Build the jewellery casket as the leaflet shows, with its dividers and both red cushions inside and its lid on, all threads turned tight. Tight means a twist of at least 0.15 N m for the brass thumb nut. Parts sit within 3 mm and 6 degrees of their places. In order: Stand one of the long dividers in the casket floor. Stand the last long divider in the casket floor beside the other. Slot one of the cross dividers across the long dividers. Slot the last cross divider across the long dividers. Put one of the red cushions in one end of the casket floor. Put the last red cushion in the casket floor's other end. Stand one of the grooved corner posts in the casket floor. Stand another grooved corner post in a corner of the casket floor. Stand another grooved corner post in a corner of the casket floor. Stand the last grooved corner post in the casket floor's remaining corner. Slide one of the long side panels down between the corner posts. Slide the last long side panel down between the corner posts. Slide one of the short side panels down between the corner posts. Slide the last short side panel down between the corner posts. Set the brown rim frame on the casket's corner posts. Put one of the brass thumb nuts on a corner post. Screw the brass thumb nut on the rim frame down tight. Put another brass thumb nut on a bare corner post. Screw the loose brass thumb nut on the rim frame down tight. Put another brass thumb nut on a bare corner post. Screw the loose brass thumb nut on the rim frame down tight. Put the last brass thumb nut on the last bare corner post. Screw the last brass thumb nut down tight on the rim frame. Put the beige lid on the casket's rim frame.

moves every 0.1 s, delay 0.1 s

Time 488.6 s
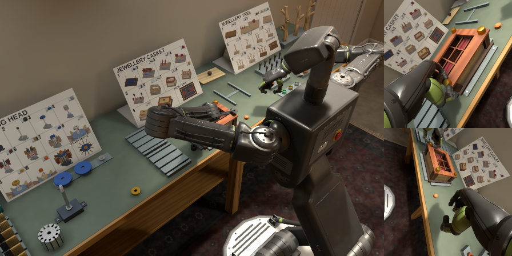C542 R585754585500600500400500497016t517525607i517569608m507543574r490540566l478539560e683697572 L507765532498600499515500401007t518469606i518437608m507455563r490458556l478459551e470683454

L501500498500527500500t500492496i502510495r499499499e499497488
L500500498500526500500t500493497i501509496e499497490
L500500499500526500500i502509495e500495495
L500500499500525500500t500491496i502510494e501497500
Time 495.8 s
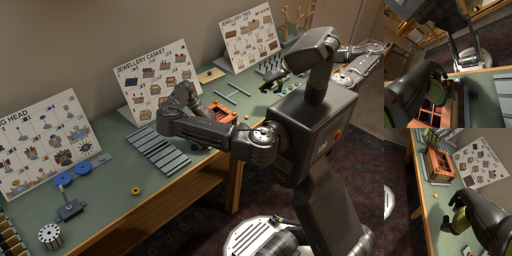C542 R586754585500600500400500497016t517525607i517569608m507543574r490540566l478539560e683697572 L507765531498600499407499538015t518474608i517432608m507456565r490458558l478459552e475699474

Lm500501507r500500504l501501505
Lm499500505r500500503
Lm499499504r500500502l500500503
Lr500500502
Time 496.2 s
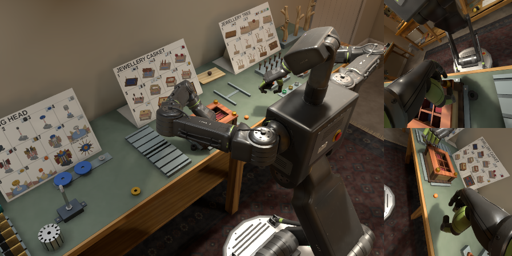C542 R586754585500600500400500497016t517525607i517569608m507543574r490540566l478539560e683697572 L507765531498600499407499538016t517475606i517431608m506457573r490459563l478461557e475699474

Lr500500502l500500502
hold
Lr500501501l501500501
Lr500501501
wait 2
L500501501t500499500i500501500
L500501503501497500500t500496499i501504499m500500499r500500499l500500499
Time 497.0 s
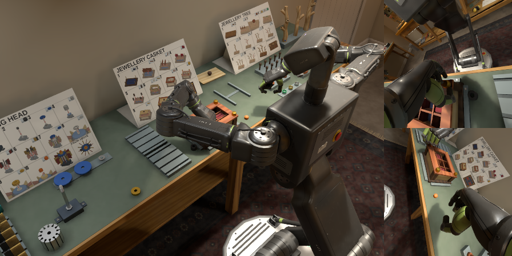C542 R585754585500600500400500497016t517525607i517569608m507543574r490540566l478539560e683697572 L507765531498600499407499538016t517475606i517431608m506457574r490460565l479461559e476699474

L501501503501488500500t500498500i500502500m501500500r500500501l501500500
L500500500501478501500t500495499i500504499m500500498r500500499l500500498
L499500498501468500500t500501500i500501500m500500501r500500501l500500501e489495474
L499500498501460500500i500499500
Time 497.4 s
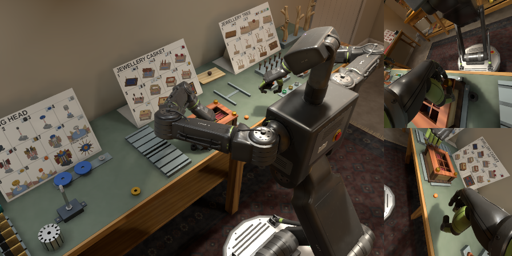C542 R586754585500600500400500497016t517525607i517569608m507543574r490540566l478539560e683697572 L507765532498600500400498508010t517471606i518435607m506457573r490460565l479461558e473699467

L500501499501455500500t500502501l500500501
Re500501500 L500501499501454500500e491489464
L500500499501456500500
L500500499502458500500e497476477
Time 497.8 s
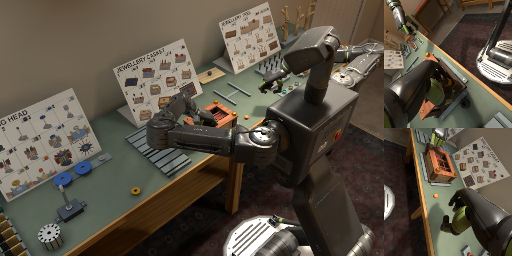C542 R585754585500600500400500497016t517525607i517569608m507543574r490540566l478539560e683697572 L507765532497600499417497444013t517473607i517433607m506457574r490460566l478461560e469695453

L501500499502464500500e500471487
L501500499501471499500e503470497
L500500499500476499500
L500501498500477500500e502485498
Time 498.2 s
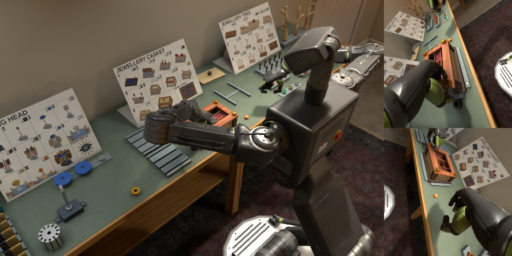C542 R586754585500600500400500497016t517525607i517569608m507543574r490540566l478539560e683697572 L507765532498600499451498413013t517473607i517433607m506457574r490460566l478461560e470683451

L501501498500476500500e498504492
L501501498501477500500
L500500499501486500500
hold
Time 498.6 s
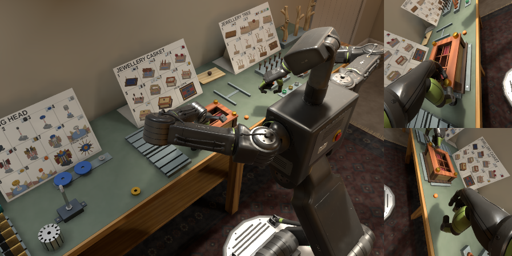C542 R585754585500600500400500497016t517525607i517569608m507543574r490540566l478539560e683697572 L507765532498600500478499402013t517473607i517433607m506457574r490460566l478461560e469686448

L500501500500499500500
hold
hold
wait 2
L499501499500501500500t500495500i500505501
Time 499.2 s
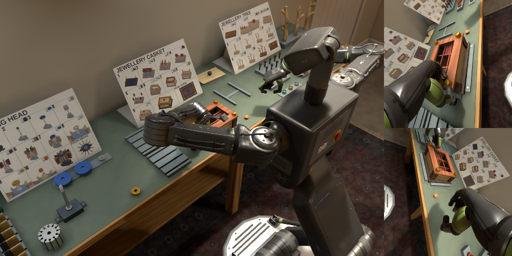C542 R585754585500600500400500497016t517525607i517569608m507543574r490540566l478539560e683697572 L507765532498600500479499402013t517473607i517433607m506457574r490460566l478461560e469686448

L499502499500502500500
L500502499500504500500i500505500
L500501499500506500500t500502500
L500501499500509500500t500496498i501507497m500500499r500500499l500500499e500498499
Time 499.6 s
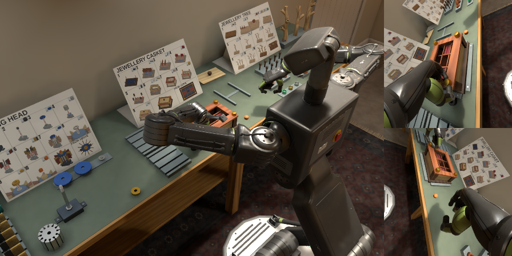C542 R585754585500600500400500497016t517525607i517569608m507543574r490540566l478539560e683697572 L507765532498600499474499403008t517470607i518436609m506457574r490460566l478461560e469685449

L500501499500512500500t501489494i502512493m500500497r500500497l501500497e499503497
L500501499500513500500t502484492i504516491
L500500499501512500500m500500497r500500497l501499497
L501500499501513500500t501484493i501517491m500500497r500500497l501499497
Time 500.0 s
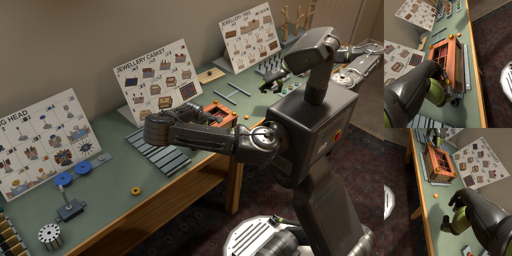C542 R585754585500600500400500497016t517525607i517569608m507543574r490540566l478539560e683697572 L507765533498600499458499409006t519469606i525438608m506457572r490460563l479461557e469686449

L500500500500512500500t501483492m500500497
L498500501500509500500i495514492m500500497r500500497l500500498
L493501503500506501500t504483491m500500497l500500498
L493502503501504500500m500500497r500499497l500500498
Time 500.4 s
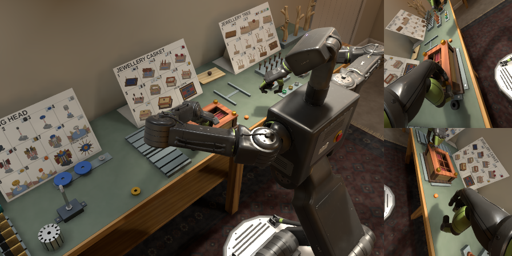C542 R586754585499600500400499497016t517525607i517569608m507543574r490540566l478539560e683697572 L508765532498600499444498417004t518468607i520440608m506457568r490460560l479460554e469689449

L495501502501503500500
L496501501500503500500i499515491m500500497r500499498l500499498
L496501502500504501500
L495501502500507501500
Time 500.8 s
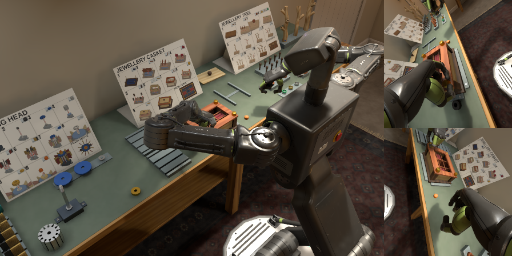C542 R586754585500600500400500497016t517525607i517569608m507543574r490540566l478539560e683697572 L509765532499600499439499421004t519468607i520440608m506457564r490459557l479459552e469690449

L493501503500510501500t502483490i503515491m500498499r499499499l500499499
L493502503500512500500
L493501503501512500500e500505504
L493501503501512500500e501504507
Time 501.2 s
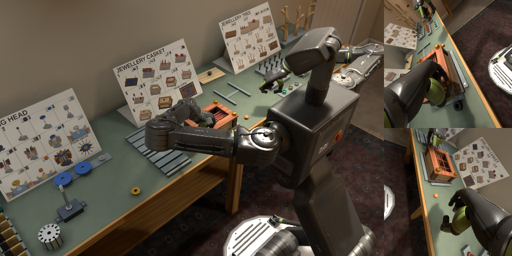C542 R586754585500600500400500497016t517525607i517569608m507543574r490540566l478539560e683697572 L509765531498600499427498432005t520468607i518440608m506455563r490458556l478458551e469693450

L494501503500512501500
L494502502500512501500
L494501502500511500500
L494502502500509500500
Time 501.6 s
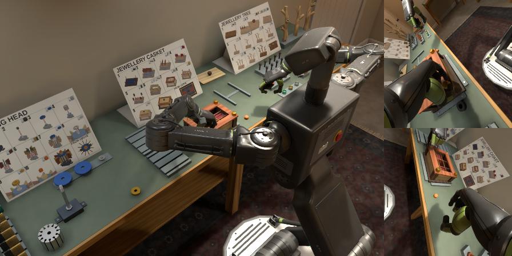C542 R586754585500600500400500497016t517525607i517569608m507543574r490540566l478539560e683697572 L508765532498600500415498447004t523467607i518440608m506455563r490458556l478458551e469696453

L495501502500507501500t496485490r500499500
L495501502500504501500
hold
hold
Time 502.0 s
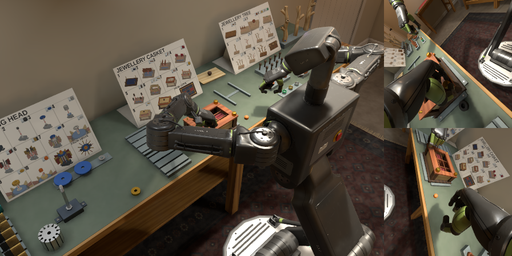C542 R586754585500600500400500497016t517525607i517569608m507543574r490540566l478539560e683697572 L508765532499600500411498455004t524466607i518440608m506455563r490457556l478458550e469697455

hold
hold
Lt494485490i504516490
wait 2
L499501500500500500500
hold
Lt493485490
hold
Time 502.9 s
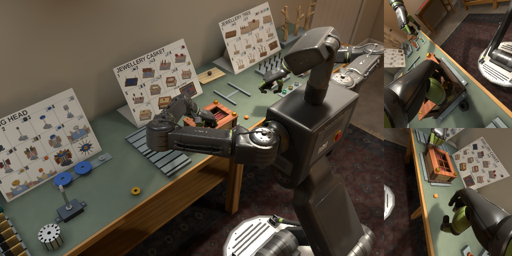C542 R585754585500600500400500497016t517525607i517569608m507543574r490540566l478539560e683697572 L508765531499600499411499455004t523466607i518440608m506455563r490457556l478458550e469697454

L500501499500500500500
hold
hold
hold
Lt497489494i503512493
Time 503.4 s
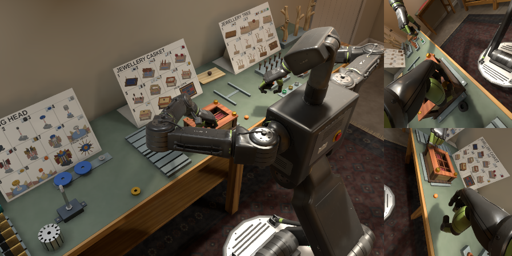C542 R585754585500600500400500497016t517525607i517569608m507543574r490540566l478539560e683697572 L509765531499600499411499455004t522466607i518441608m506455563r490457556l478458550e469697454

Lt499497498i501504498
Lt500501500i500499500
Lt501505502i499494501
Lt500506502i498491501m500500501
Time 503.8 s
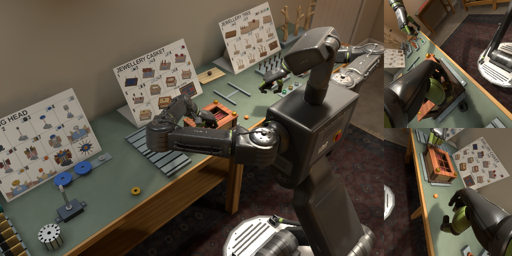C542 R586754585500600500400500497016t517525607i517569608m507543574r490540566l478539560e683697572 L509765531499600500411499455005t522468607i519440608m506455563r490457556l478458550e469697454

Lt497507500i498492500m500501505r500502504l500501501
Lt496507499m500500506r500501504l501502505
Lt496503499i500499500m500500506r500502507l501503505
Lt498499500m500500505l501501506
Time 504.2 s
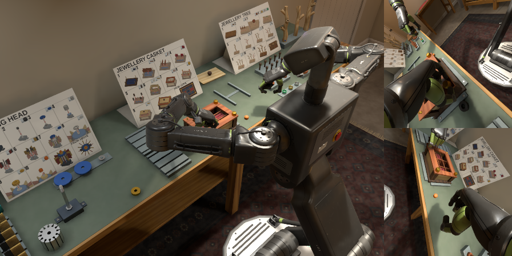C542 R586754585500600500400500497016t517525607i517569608m507543574r490540566l478539560e683697572 L509765532499600499411499455016t518475607i517433608m506455569r490459562l479461555e469697454

Lt499498500m500501505r500501505
Lm500501504r500500502l500500503
Lr500500502
Ll500500501
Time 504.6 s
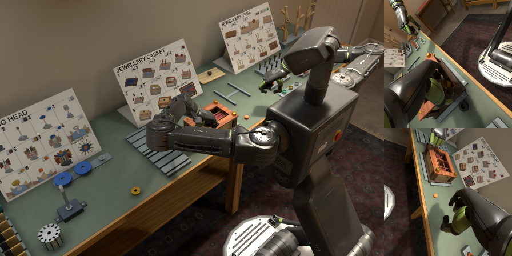C542 R585754585500600500400500497016t517525607i517569608m507543574r490540566l478539560e683697572 L508765532499600499411499455014t517473607i517433608m506456574r490460566l478461559e469697454

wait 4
L495501503
L491500506500499501500
L493500504
hold
